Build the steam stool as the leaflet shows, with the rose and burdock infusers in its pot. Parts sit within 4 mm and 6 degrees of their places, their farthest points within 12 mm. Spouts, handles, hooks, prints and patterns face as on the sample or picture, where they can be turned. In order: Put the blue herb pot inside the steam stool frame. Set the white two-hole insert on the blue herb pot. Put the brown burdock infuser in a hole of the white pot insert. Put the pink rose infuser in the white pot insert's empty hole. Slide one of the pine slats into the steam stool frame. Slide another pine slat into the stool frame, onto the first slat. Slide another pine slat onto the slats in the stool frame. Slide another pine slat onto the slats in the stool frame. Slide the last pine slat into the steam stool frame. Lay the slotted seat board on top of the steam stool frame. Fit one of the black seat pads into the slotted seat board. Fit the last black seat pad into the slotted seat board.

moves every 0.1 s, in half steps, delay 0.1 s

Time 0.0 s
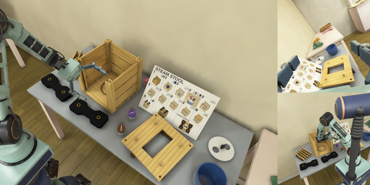C551 R464678401584508446446530421138e385597397

hold
B500499500
B501496499
B501493499
B501489498
B502486498
B503482497
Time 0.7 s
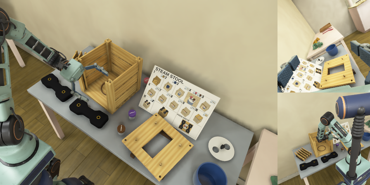C551 R466678400584508446446530421138e388597396

B503479497
B503476496
B504473496
B505471496
B505469495
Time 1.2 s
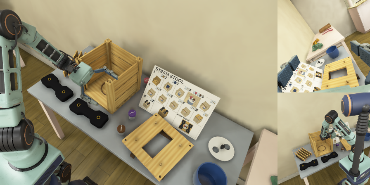C551 R479678394583508445445530422138e401597392

B505467495
B505465494
B505463494
B505463494
B505462494
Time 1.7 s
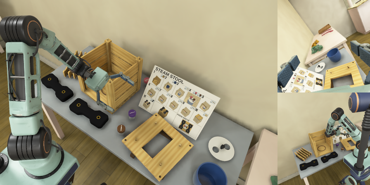C551 R498678386582508443443530423138e419597385

B506462494
B506461494
B505462494
B505462494
B505463495
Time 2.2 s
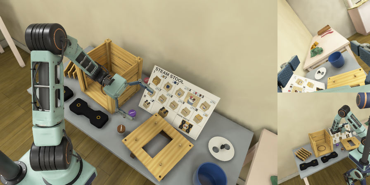C551 R519678376580508441442530424138e440597377

B505464495
B505467495
B505468495
B505470495
B504473495
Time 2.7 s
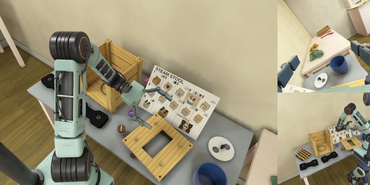C551 R538678366579508439440530426138e459597369

B503476496
B503478497
B503481497
B502485497
B502489498
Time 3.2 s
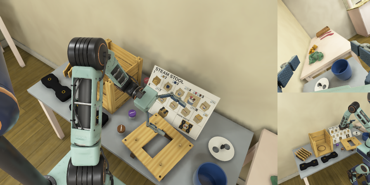C551 R551678360578508438439530427138e472597363

B501492499
hold
hold
hold
hold
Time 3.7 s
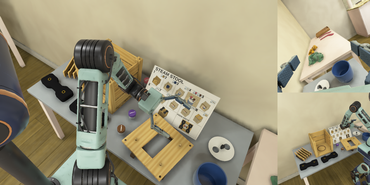C551 R554678358578508438439530427138e476597362

hold
hold
R500502500
R505506499500500504500
R512512496499500509500
R519520492498500511500e521498496
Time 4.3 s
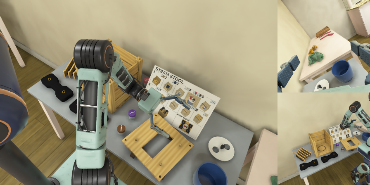C551 R554679358578509438438529427138e476597362

R524526491498498515500e531498495
R529532490498498520500e536494491
R533538487497498524500e542494488
R536544487498496527500e546492485
R537548485500494528500e547490479
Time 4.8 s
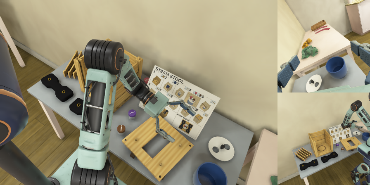C551 R561686355576519438435517426138e484596360

R539552481502494532500e553490473
R537554480501494533500e553490469
R538554483503490534500e554488465
R535552484505488535500e555488458
R534550486506488534500e554488453
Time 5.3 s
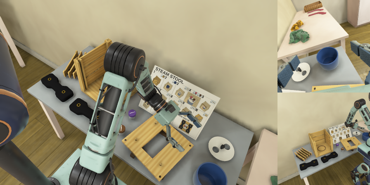C551 R572701350571542443438498422138e499595354

R533550487508486533500e550490451
R530546488508484533500e546488446
R528540489510482529500e544486442
R528534491511482528500e539488439
R527528493513480524500e533488441
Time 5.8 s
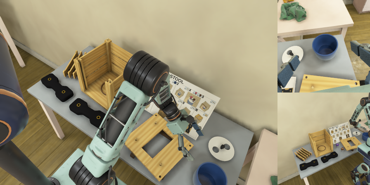C551 R580714347561565455451487414138e513592340

R524522495513480522500e526488441
R521516496512480519500e523490442
R523512497512480514500e519492441
R521506496512480512500e513492447
R518502497512480512500e508490451
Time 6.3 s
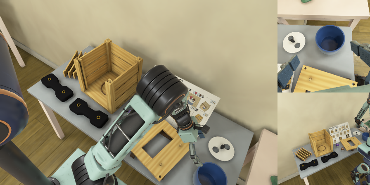C551 R587719345554580474471489405138e520589325

R517498499511482509500e506492455
R514498499510484506500e504494458
R513496498508486502500e502496466
R511494497506488501500e499496471
R508496498505490503500e498496476
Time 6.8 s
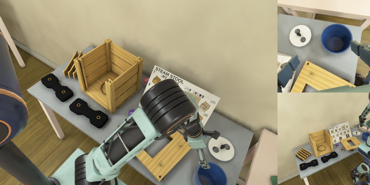C551 R591719345551586491487497401138e522588313

R505496499503492502500
R504496500503496499500
R503498499503498499500
hold
hold
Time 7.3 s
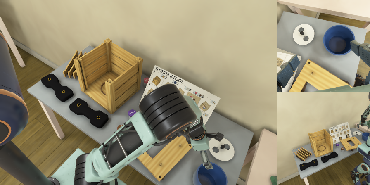C551 R592718345550586497494500400138e521587309

hold
R506516501500502500484
R515536502499504502460e542526504
R527560502499506502460
R534576502500508500460
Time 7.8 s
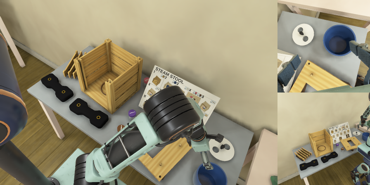C551 R593721345550587497493500400134e525589310

R536582503500508500460
R534576502500508500460
R526560499500506500460
R516540500500504500469
R507518500
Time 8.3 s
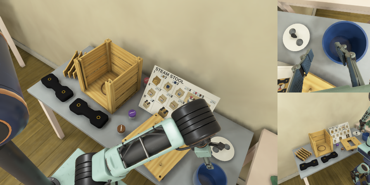C551 R603742345548587492485499401058e542605315

hold
R500500500
hold
R500504500
R504520500e515518495
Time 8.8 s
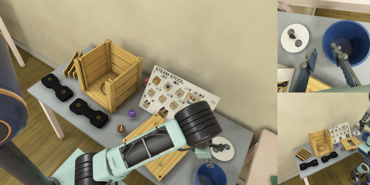C551 R604744345548587492484499401042e544607316

R512538500501500498500
R520550498
R520552498
R515544498
R511532497
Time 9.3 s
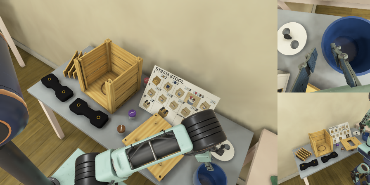C551 R607754345549587492484500401042e550616316

R505516499
hold
hold
R500500500500500500460
R500500500500500500460
R500500500500500500460
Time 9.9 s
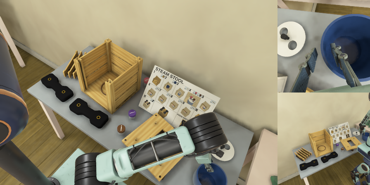C551 R609759344549587492484500401039e552620316

R500500500500500500466
hold
hold
hold
hold
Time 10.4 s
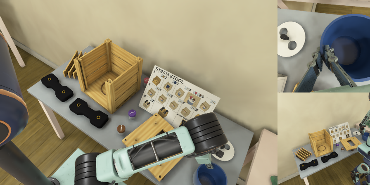C551 R609759344549587492484500401008e552620316

R499478502
R496458500
R482444487498504499500
R457440479497508501500e465448488
R431450471496514500500e464448490
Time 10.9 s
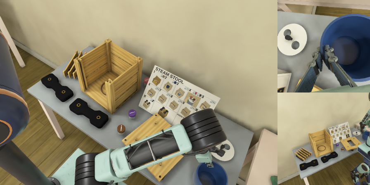C551 R605751343549587493482502402008e549613315

R411462466496518500500e463454499
R396472468497522501500e462460505
R394478471497524501500e464468513
R392484482497526501500
R393488492497530501500
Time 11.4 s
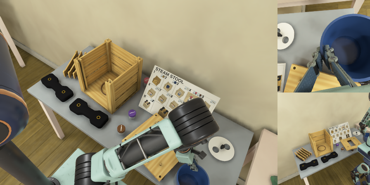C551 R580742335547587484464502407008e539601313

R388490505497532501500
R390492516496532502500
R390494528496532502500e490508552
R396496538499532502500
R395498547499530502500
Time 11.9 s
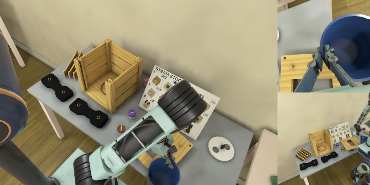C551 R551740339539587470437501422008e533599324

R398498553498524503500
R401500557498518503500e488526563
R404500559499514502500e488528563
R403500561e483528564
R407500563498500503500
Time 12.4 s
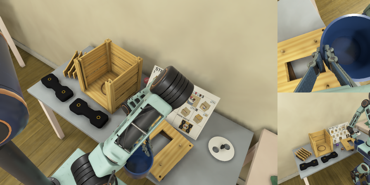C551 R525740354534587463424502436008e529604341

R408500564498492503500
R408500564500486504500
R407500563500480504500e461530561
R409500562498474503500
R411500563498470503500
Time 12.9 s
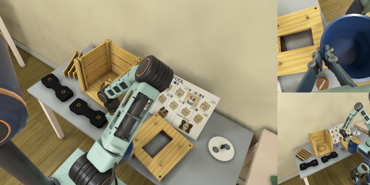C551 R500741371537587467432502427008e519611360

R411500563498466503500
R416498559498462503500e445528546
R422498556498462503500e449528539
R425498555498462503500e450524533
R427498552499464502500
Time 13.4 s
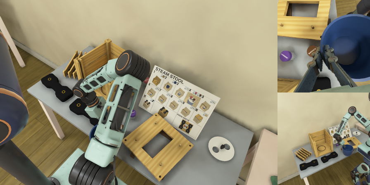C551 R478742388546587481460501408008e503618374

R428498550499462502500
R430498551498462503500
R433496551496462502500e458522519
R435496550497464501500
R436498548497464501500
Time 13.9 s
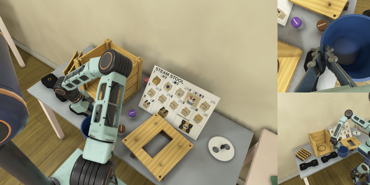C551 R459742403550587499495501400008e488624381

R435496550497462501500
R440496550497462501500
R443496550497462501500e472518509
R445496549497464501500
R447496550497464501500
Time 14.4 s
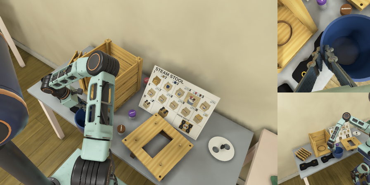C551 R444742415548587515527501404008e477628384

R449496551497462501500
R456496551498462499500
R462494552498464499500
R466494554498462499500e499514506
R471496553498462499500e505516508
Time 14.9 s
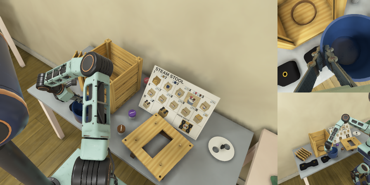C551 R430742431538587532562501421008e471631385

R479496555498464499500e507510504
R487494557497464498500e511504502
R495494560497462498500
R507494562498462499500
R518494564499464497500
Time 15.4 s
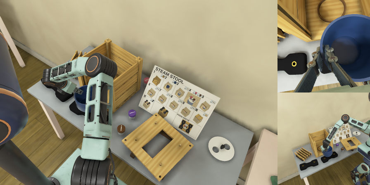C551 R426743447524587543586501449008e474633386

R531494570499464497500
R540496570499464497500e548512501
R554496574499464497500e556518501
R564498573498464496500e557520499
R572502571500466496500e555522498
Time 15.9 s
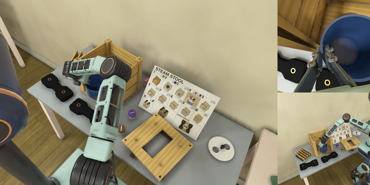C551 R434743465509587548598502478008e488636386

R567506563500472496500e548530498
R551512544500480496500e530530501
R531512526500488496500e513518501
R514506508
hold
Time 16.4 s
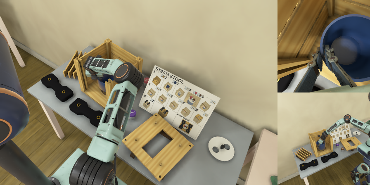C551 R450747479497587549600502502008e500643386

hold
hold
R501494498
R501494498500500496500
R503502502
R508512507503500495500
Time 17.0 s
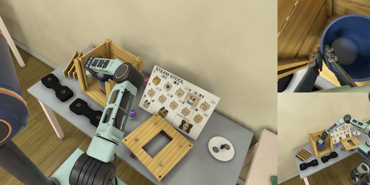C551 R450747480498587549600501502008e500644386

R509520505503500495500
R506520501
R501516498
R499514497
R499508497
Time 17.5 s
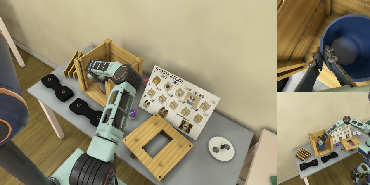C551 R452753481499587550600500502008e499647387

R501502498
hold
hold
R503504499501500498522
hold
R500504500
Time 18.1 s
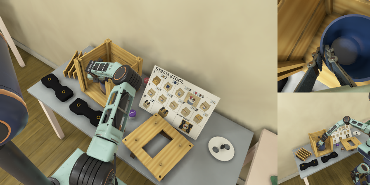C551 R452754481499587550600500502011e499648387

hold
R500500500500500500500
hold
R501490498
R499470495
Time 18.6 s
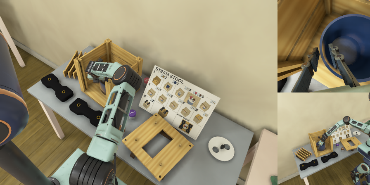C551 R452754481499586550600500502030e498648387

R499448490e513468489
R500436488
R506424485500504500500
R518412481500510500500
R533408476500516500500e521434468
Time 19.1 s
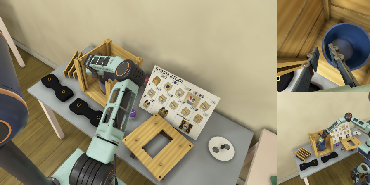C551 R453738478500586551600500500030e501638384

R547408472498520499500e524434463
R555416470497524501500e522436459
R561420469499526502500e521438457
R570424465500528500500e521440452
R575432461498528499500e523446451
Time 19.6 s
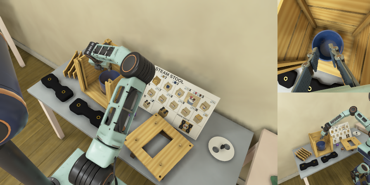C551 R467714470510586550598500479030e507619373

R578440458498526499500e522450448
R584448457498526499500e523454446
R590458454498526499500
R591468452498524499500
R591474452500524500500
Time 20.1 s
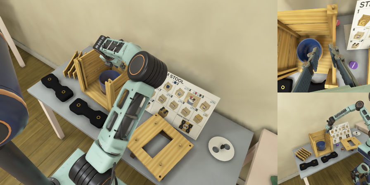C551 R490700457523586545590499456030e514605358

R592478450500524500500e523472446
R598484449497522501505
R595490450497522501500
R595492450498522499500
R595494450500520500500e514482453
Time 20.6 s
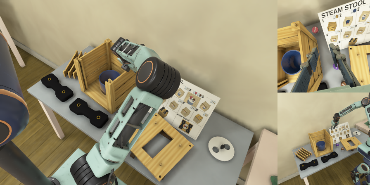C551 R515695443531587539579500438035e519597343

R595498450500520500504e518488455
R596498448498522499500e515490460
R595500447498522499500e513492463
R595502450500522500500e512494465
R598504449500522500504e512496468
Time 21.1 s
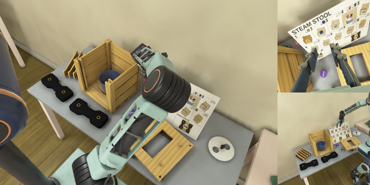C551 R541694429538587532565500424039e523593330

R595504450498522499500e515498471
R593506449498522499500e515502474
R594508449500522500500e517506475
R595510447501522498500e518508478
R595512447499522497500
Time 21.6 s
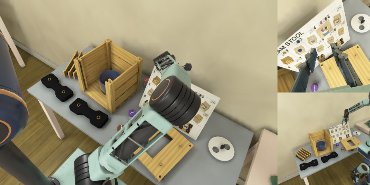C551 R564696416543587524550500413043e527594322

R592514450500522500506
R593518449500522500500
R594522449500522500500
R590526451498522499500e535528493
R587534452498524499500
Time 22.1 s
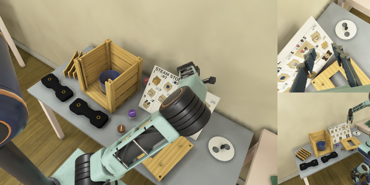C551 R590700402547587515531500405049e534597318

R587542452501524498500
R582548456501524498500
R577556457501524498500
R572568461501526498500e540556515
R565578464500526500500
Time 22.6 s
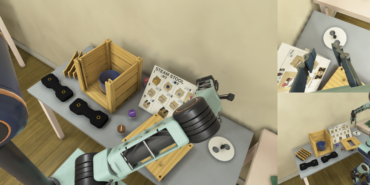C551 R615714388549587503506500400049e544608319

R555586470500526500500
R548590475499524497500
R542596476499524497500
R538598479501524498500e530580527
R534598483501522498500e526584527
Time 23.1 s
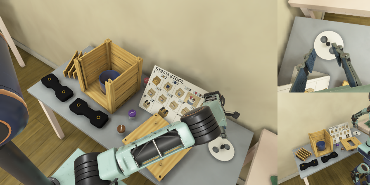C551 R629739380548587490482499402049e553626326

R527594486501518498500e520582526
R521578489501514498500
R516556493500510500500
R508532498
R503512499
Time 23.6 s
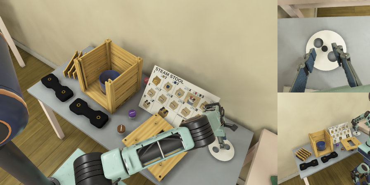C551 R635760376546587483468499405049e558647332

R500500500501500498500
hold
hold
R504514498
R508528495
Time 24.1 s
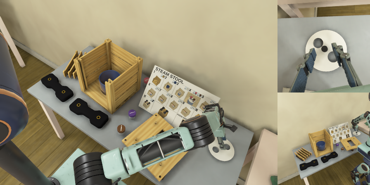C551 R636761376547587483468500405049e558648333

R509534496
R511534497
R508528498
R507524497
R505512499
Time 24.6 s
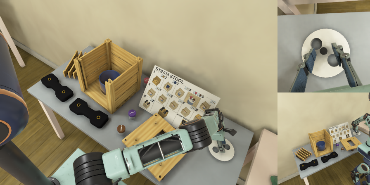C551 R638769375547587483468499405049e559655334

hold
hold
R500498500503500499460
R500500500502500501460
R501500498500500500460
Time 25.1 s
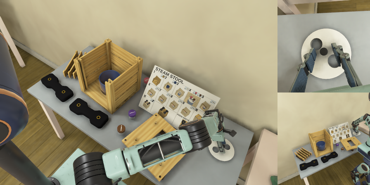C551 R638770375547587484468500405044e559657334

R500500500500500500461
hold
hold
hold
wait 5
R500478500
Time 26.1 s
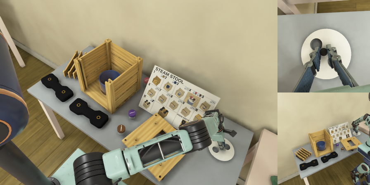C551 R639770375547587484468500405020e559657334

R496454500500498500500
R477436496500494500500e498432476
R455428494500490500500e493412468
R434426493500484500500e484398467
R419430491499480502500e475396469
